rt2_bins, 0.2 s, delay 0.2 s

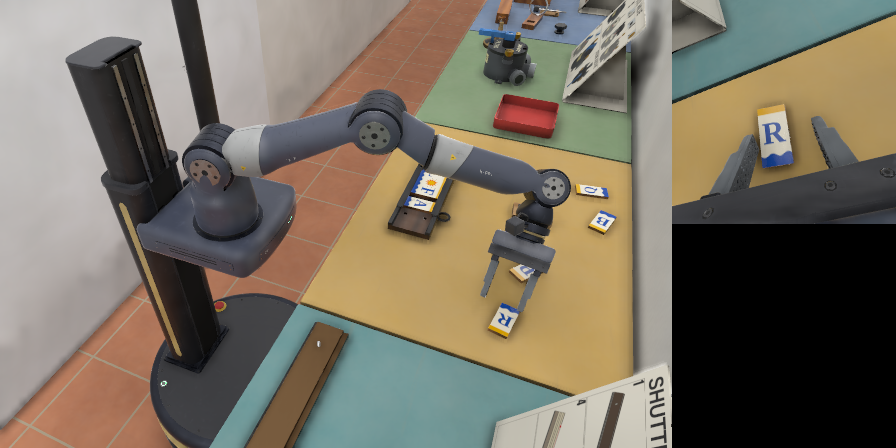R 694 -36 45, -11 -64 -76, -99 14 3, 60. Base. Camera 635 -730 795, -28 69 -67, 93 37 -1

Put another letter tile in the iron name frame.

0 129 127 127 128 128 127 116 128 128 128
